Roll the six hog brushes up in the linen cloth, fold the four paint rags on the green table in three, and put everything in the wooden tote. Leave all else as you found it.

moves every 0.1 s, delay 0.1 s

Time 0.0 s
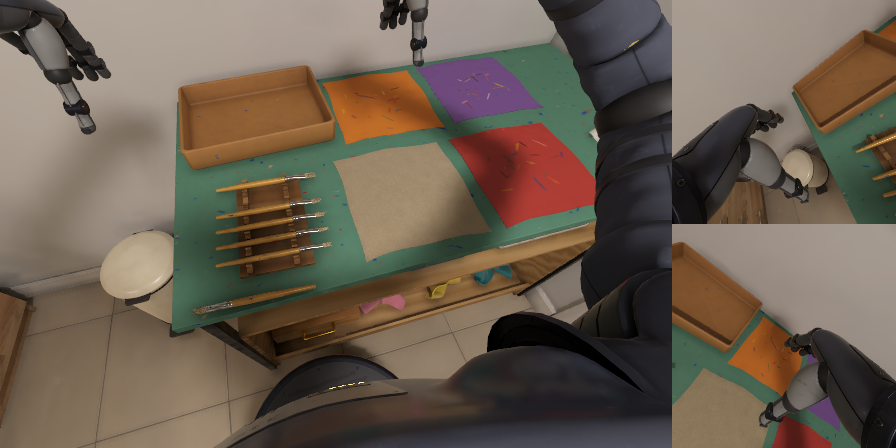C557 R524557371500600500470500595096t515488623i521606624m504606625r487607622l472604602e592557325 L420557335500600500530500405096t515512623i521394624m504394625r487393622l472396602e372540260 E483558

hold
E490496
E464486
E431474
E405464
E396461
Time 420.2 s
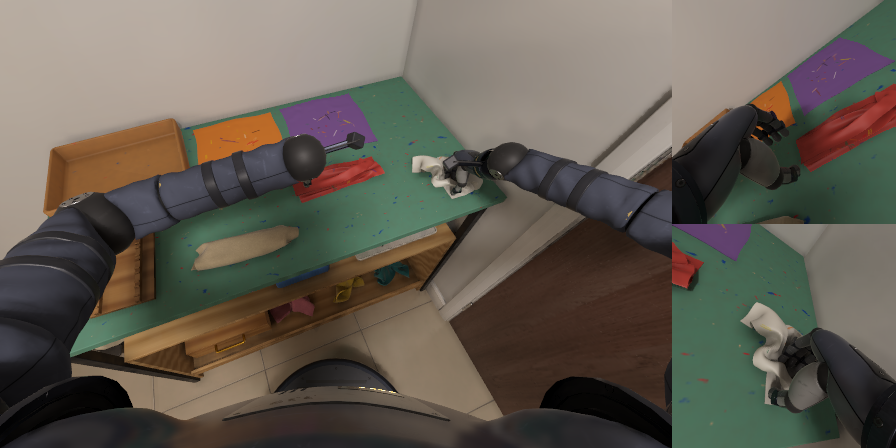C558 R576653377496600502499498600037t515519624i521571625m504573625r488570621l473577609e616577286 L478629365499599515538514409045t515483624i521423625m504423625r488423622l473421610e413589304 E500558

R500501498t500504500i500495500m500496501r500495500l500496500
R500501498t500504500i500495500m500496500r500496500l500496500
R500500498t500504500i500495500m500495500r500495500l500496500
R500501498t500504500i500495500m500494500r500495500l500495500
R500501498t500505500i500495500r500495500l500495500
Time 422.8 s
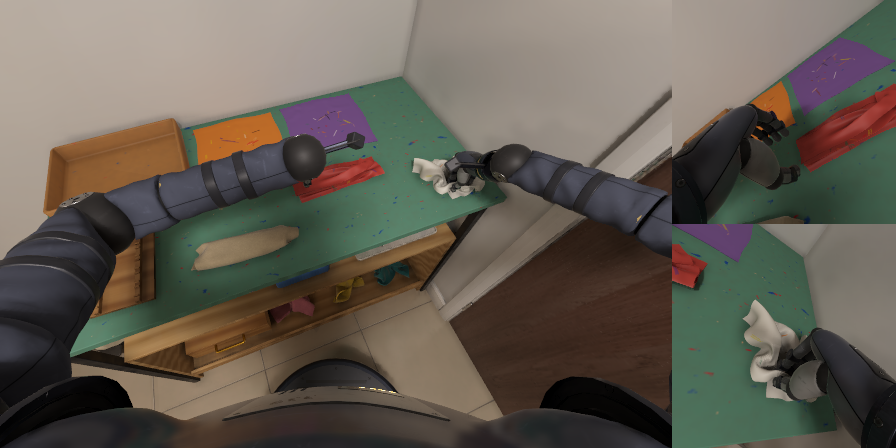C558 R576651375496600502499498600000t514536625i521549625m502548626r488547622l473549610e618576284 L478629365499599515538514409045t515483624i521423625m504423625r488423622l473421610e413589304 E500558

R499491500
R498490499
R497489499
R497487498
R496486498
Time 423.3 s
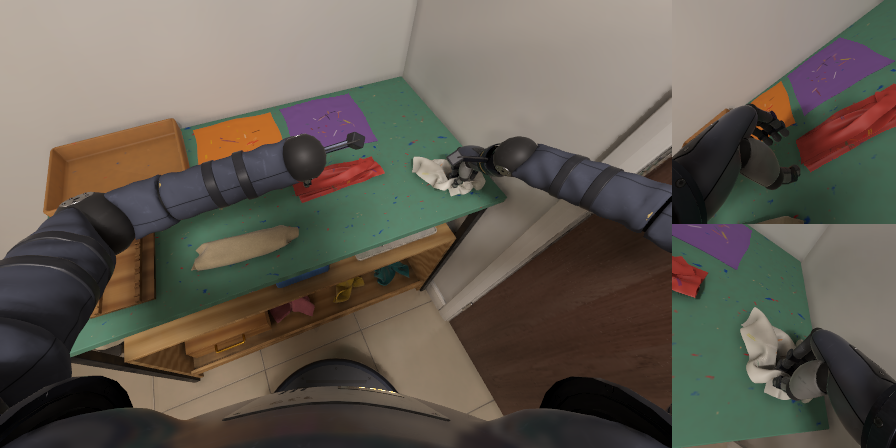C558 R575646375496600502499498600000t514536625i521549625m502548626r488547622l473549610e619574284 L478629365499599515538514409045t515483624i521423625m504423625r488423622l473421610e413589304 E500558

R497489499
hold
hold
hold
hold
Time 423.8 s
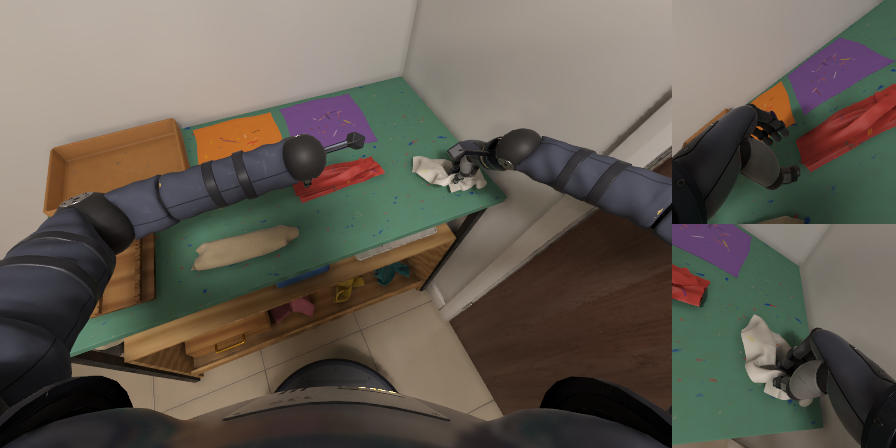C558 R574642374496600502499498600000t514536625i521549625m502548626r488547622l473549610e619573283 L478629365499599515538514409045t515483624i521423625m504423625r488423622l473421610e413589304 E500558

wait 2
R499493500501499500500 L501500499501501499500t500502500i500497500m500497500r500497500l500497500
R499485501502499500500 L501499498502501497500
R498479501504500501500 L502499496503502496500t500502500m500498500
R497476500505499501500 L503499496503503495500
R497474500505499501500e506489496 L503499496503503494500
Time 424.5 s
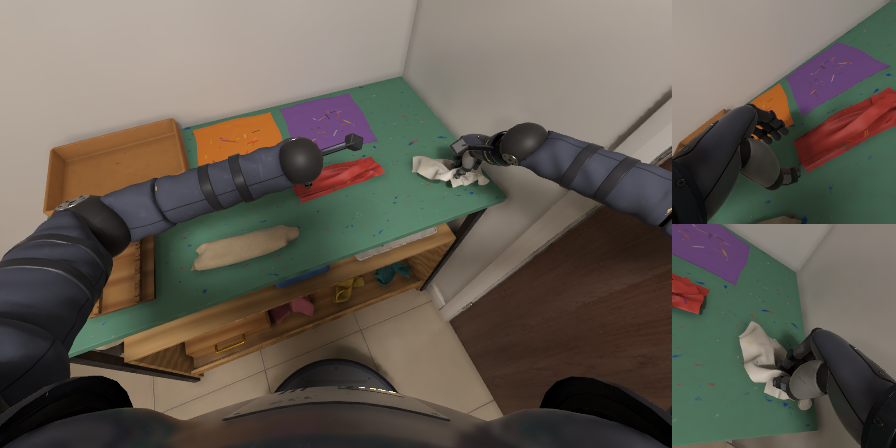C558 R573636375496600506498494600000t514536625i521549625m502548626r488547622l473549610e621571282 L479629364503598518537515408049t515485624i521421625m504421625r488420622l472419610e411590302 E500558

R496473500505499501500 L504498495504503494500
R495474500505498501500 L504499495504502494500
R495474500505498502500 L504499495504503493500
R494473499505498502500 L505498494503503493500
R494473499505498502500 L505498493503503493500
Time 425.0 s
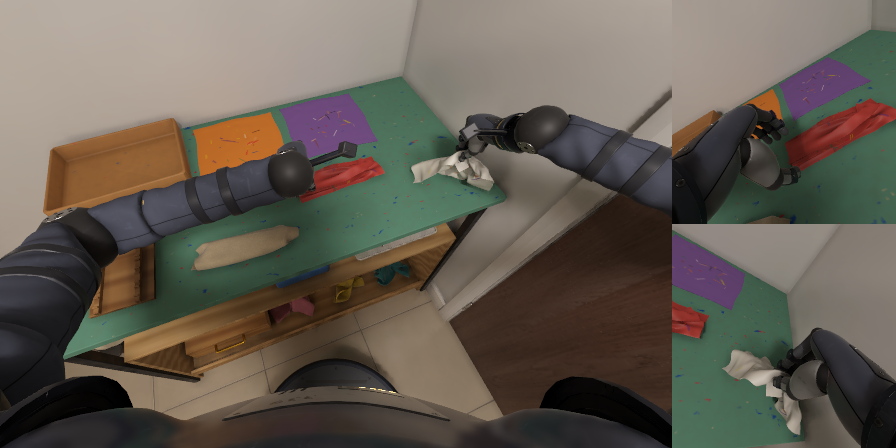C558 R571622375493599515495484599000t514536625i521549625m502548626r488547622l473549610e624566279 L482628362516596524534517408049t515485624i521421625m504421625r488420622l472418610e407592298 E500558

R493474499505498503500 L506498493504503492500
R492474498505497503500 L505498493504503492500
R490475497506497502500t505536483 L506498492504503493500
R489475497506497503500 L507498492503503492500
R489476497506497503500 L507498492503503492500
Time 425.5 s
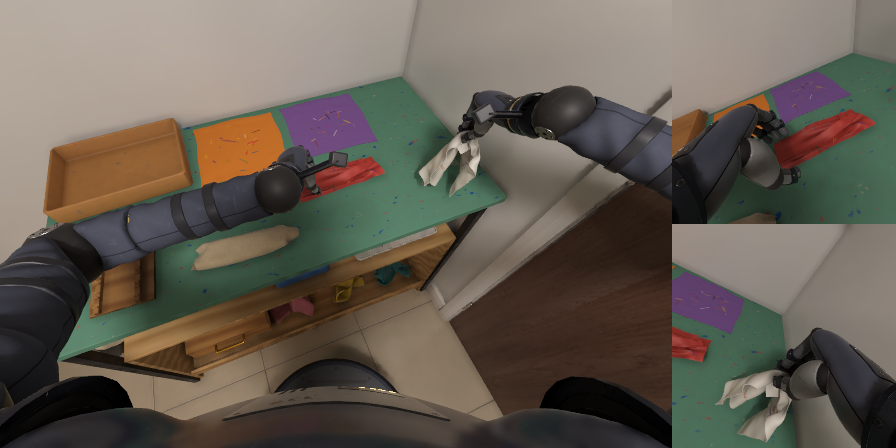C558 R567608375488596524492475597000t514537625i521549625m502548626r488547622l473549610e626564277 L485627358529591529532519407049t515485624i521421625m504421625r488420622l472418610e403595294 E500558

R488477497506497502500 L508497492504504492500e492502492
R486477496506496502500 L508498492504504491500e492503491
R485478496505496503500 L508499492504503491500e494505490
R484480495505497503500 L508499493503503491500
R482481495505496503500 L509499494503503491500
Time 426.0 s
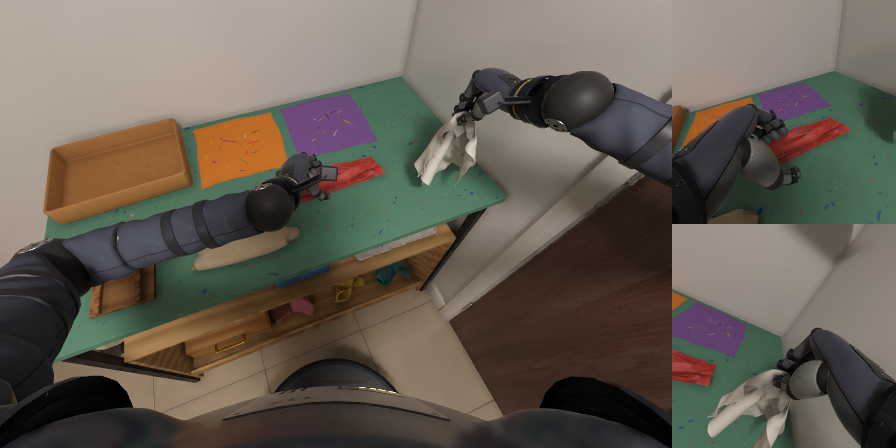C558 R560595373482592534487464592000t514537625i521550625m502548626r488547622l473549610e627562275 L490625354545583532528521406049t515485624i521421625m504421625r488420622l472418610e399598289 E500558

R481483494505496503500 L509500494503503490500
R480484494504496503500 L509499495503503490500
R480486494504496503500e497498505 L509499496503503491500
R480487494504497503500e498497505 L509500497502503492500
R482490494503497502500e497501505 L508500497501503493500
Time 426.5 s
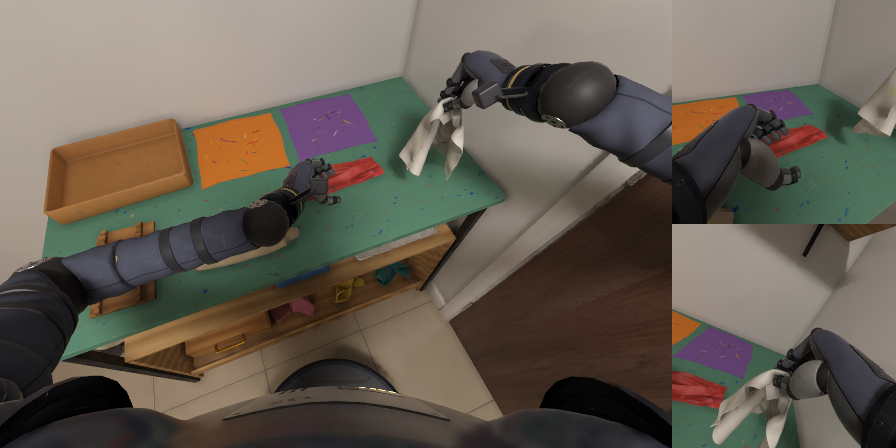C558 R548585370474588541483454587000t514537625i521550625m502548626r488547622l473549610e627561277 L496625351562571534527522406049t515485624i521421625m504421625r488420622l472418610e398602283 E500558

R485492495502497502500e496503505 L507500497501502494500
R487494496e497502505 L505500498502501496500
R490496497501498501500e498500504 L504500499501501497500
R495497498501499501500 L502500500500501498500
hold
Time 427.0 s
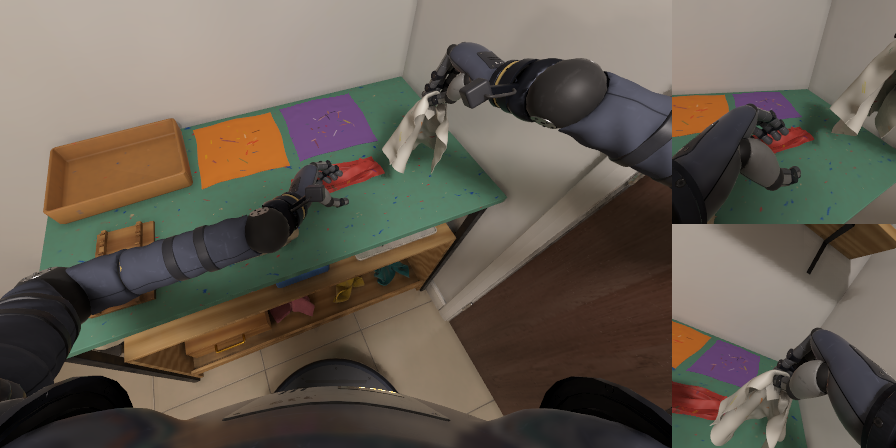C558 R540580367469585543481450585000t514537625i521550625m502548626r488547622l473549610e625561279 L500624350570564533525521406049t515485624i521421625m504421625r488420622l472418610e398604281 E500558

R500500500
hold
hold
hold
hold
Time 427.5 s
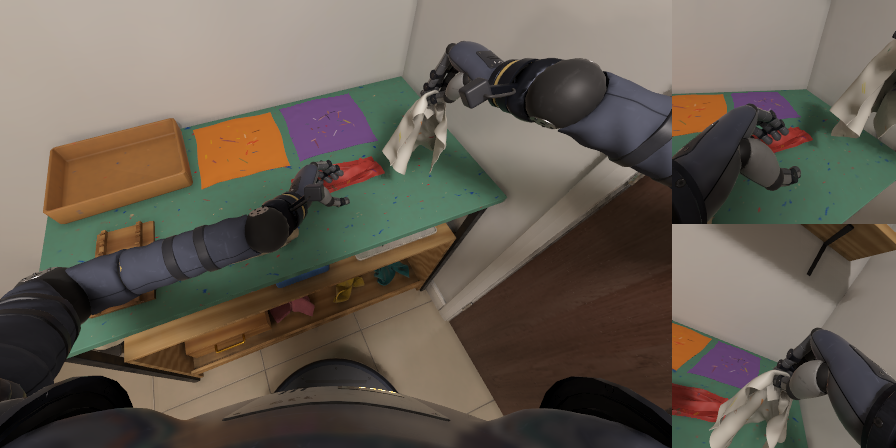C558 R540580367469585543481450584000t514537625i521550625m502548626r488547622l473549610e625562279 L500624350570563533525521405049t515485624i521421625m504421625r488420622l472418610e398604281 E500558

hold
hold
hold
hold
hold
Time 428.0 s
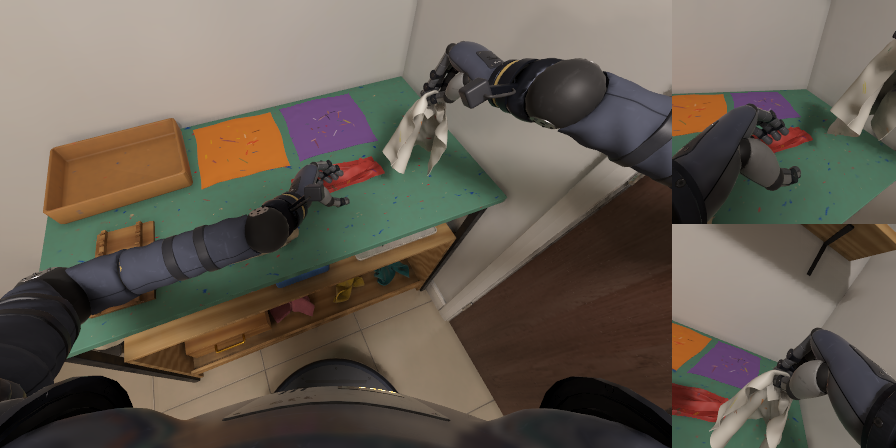C558 R540580367469585543481450585000t514537625i521550625m502548626r488547622l473549610e625562279 L500624350570563533525521405049t515485624i521421625m504421625r488420622l472418610e398604281 E500558

hold
hold
hold
hold
hold
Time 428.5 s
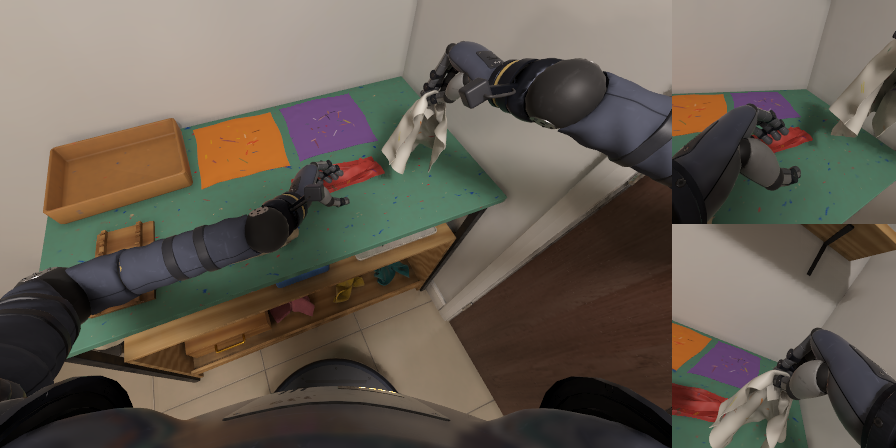C558 R540580367469585543481450585000t514537625i521550625m502548626r488547622l473549610e625562279 L500624350570563533525521405049t515485624i521421625m504421625r488420622l472418610e398604281 E500558

hold
hold
hold
hold
hold
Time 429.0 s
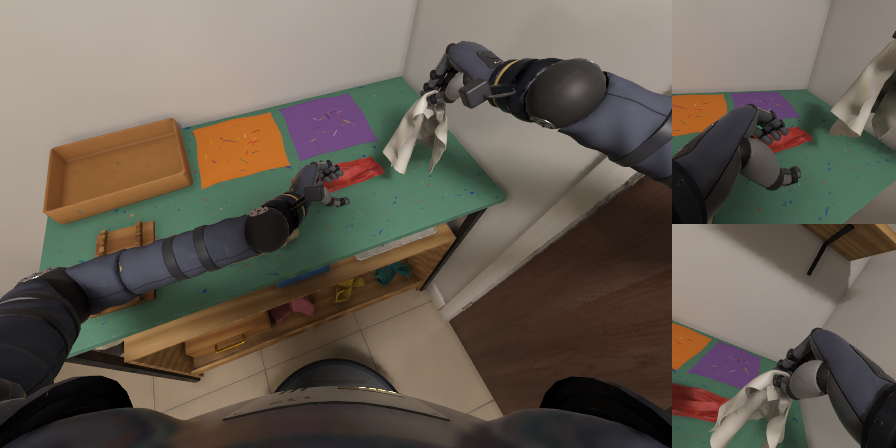C558 R540580367469585543481450584000t514537625i521550625m502548626r488547622l473549610e625562279 L500624350570563533525521405049t515485624i521421625m504421625r488420622l472418610e398604281 E500558

hold
hold
hold
hold
hold
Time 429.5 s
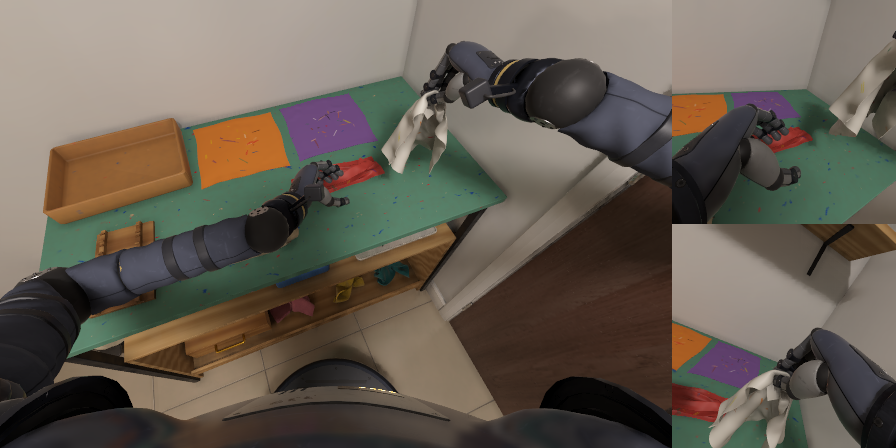C558 R540580367469585543481450584000t514537625i521550625m502548626r488547622l473549610e625562279 L500624350570563533525521405049t515485624i521421625m504421625r488420622l472418610e398604281 E500558

hold
hold
hold
hold
hold
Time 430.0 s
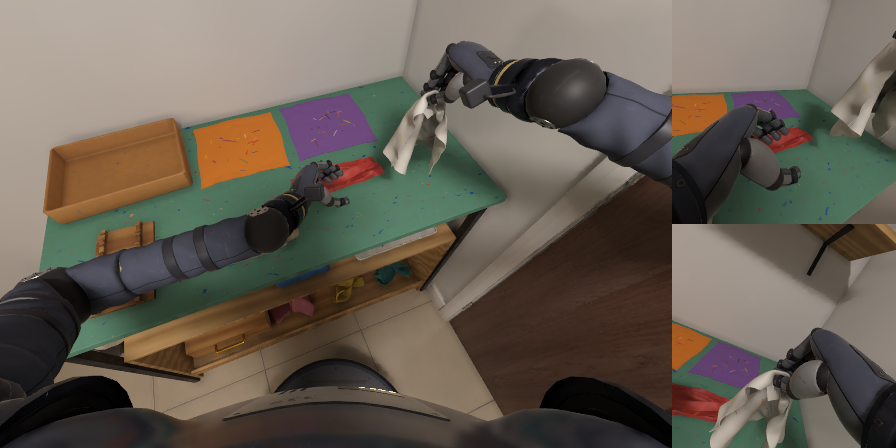C558 R540580367469585543481450584000t514537625i521550625m502548626r488547622l473549610e625562279 L500624350570563533525521405049t515485624i521421625m504421625r488420622l472418610e398604281 E500558

hold
hold
hold
hold
hold
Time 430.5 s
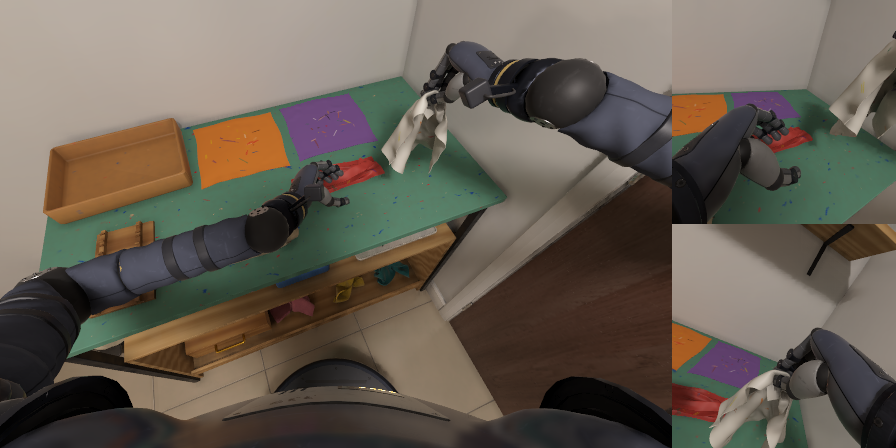C558 R540580367469585543481450584000t514537625i521550625m502548626r488547622l473549610e625562279 L500624350570563533525521405049t515485624i521421625m504421625r488420622l472418610e398604281 E500558

hold
hold
hold
hold
hold
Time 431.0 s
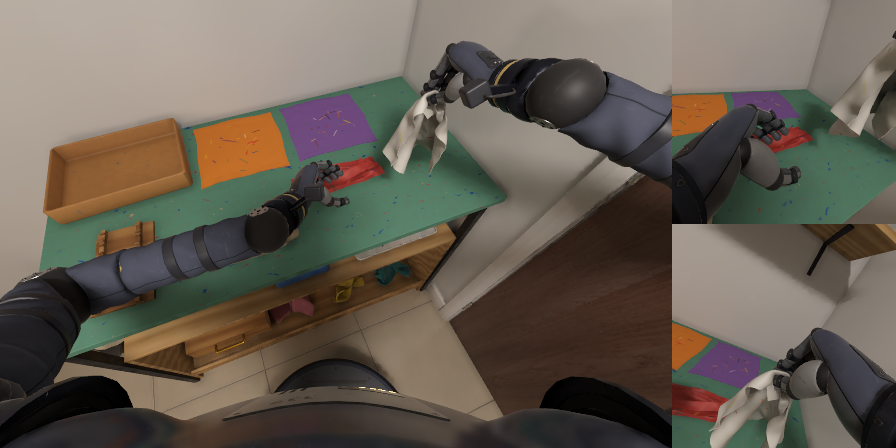C558 R540580367469585543481450585000t514537625i521550625m502548626r488547622l473549610e625562279 L500624350570563533525521405049t515485624i521421625m504421625r488420622l472418610e398604281 E500558

hold
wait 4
R499500500500503499500
R498500500499506498500
R497499500498509498500
R497499501498511498500
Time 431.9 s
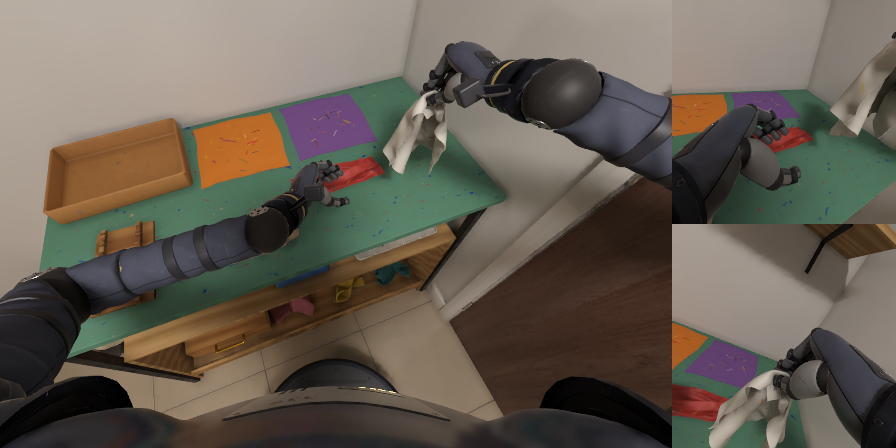C558 R540580367472585544484451586000t514537625i521550625m502548626r488547622l473549610e624562281 L500624350570563533525521405049t515485624i521421625m504421625r488420622l472418610e398604281 E500558

R497499501499512498500
R498498501499513498500
R498498501498513498500
R497499501498512498500
R497499501498512498500
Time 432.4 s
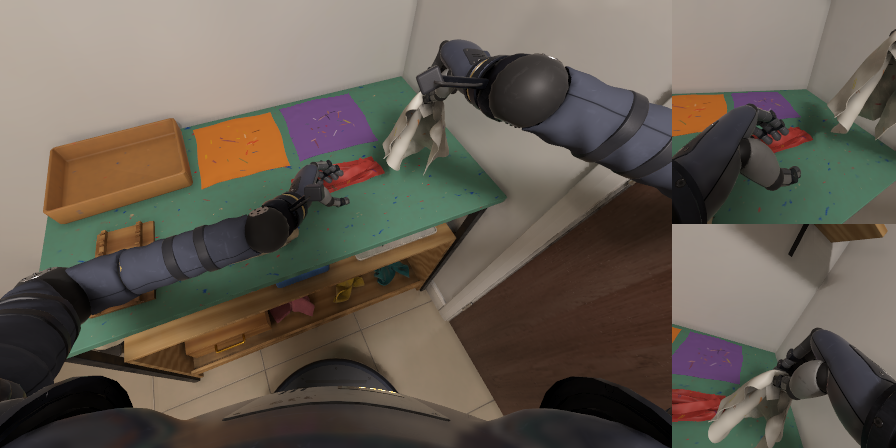C558 R539579368485588546503454589000t514537625i521550626m502548626r488547622l473549610e618564289 L500624350570563533525521405049t515485624i521421625m504421626r488420622l472418610e398604281 E500558

R497499501498513499500
R497500501498513499500i497480490e483496518
R497500501497512498500
R497499502497512498500
R497499501498513499500
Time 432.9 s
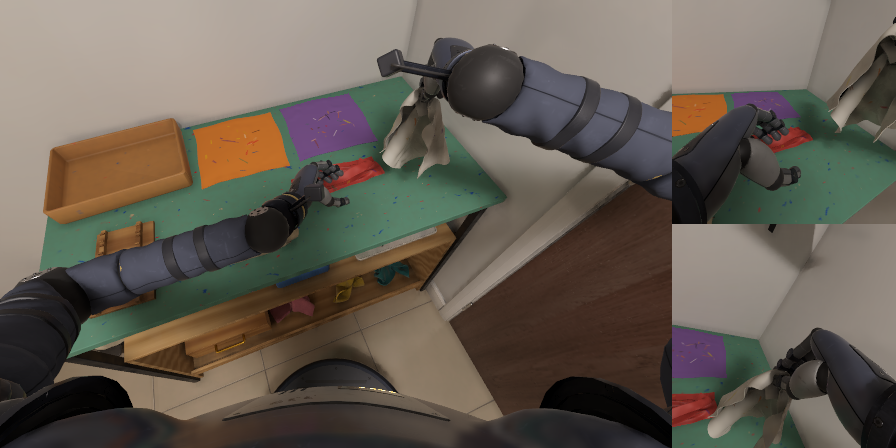C558 R538579369498590544523457588000t515538625i522550626m502548626r488547622l473549610e609563299 L500624350570563533525521405049t515485624i521421625m504421625r488420622l472418610e398604281 E500558

R497499502498513499500
R497500502497512499500
R498500501497512499500
R498499501498513499500
R498499502498513499500
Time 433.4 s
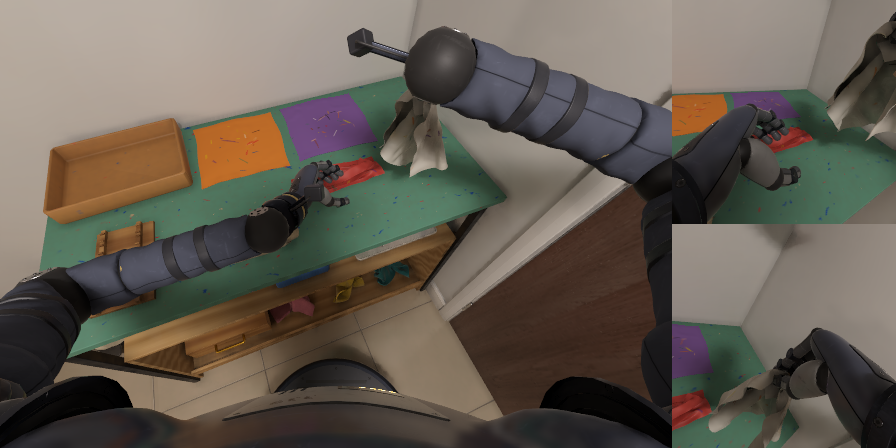C558 R537579369509592539542461582000t515538625i522550626m502548626r488547622l473549610e598563307 L500624350570563533525521405049t515485624i521421625m504421625r488420622l472418610e398604281 E500558

R497499502498512500500e481494511
R497499502498512500500e486478510
R497499502497512500500e487459510
R498499502497513500500e487456508 L500500499e500500501
R499499501498513501500e484463506
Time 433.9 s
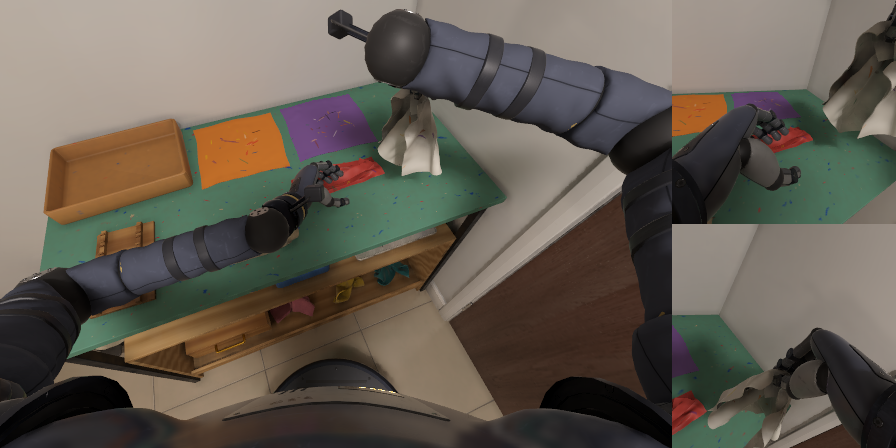C558 R536579370518593531560464571000t515538625i522550626m502548626r488547622l473549610e588553313 L500624350570563533525521405049t515485624i521421625m504421625r488420622l472418610e398604281 E500558

R498499501498512501500e485470504
R499499502497511501500e484474503
R499499502498509501500e486480502
R499499501498508501500e487485502
R499499500498507501500e490488501
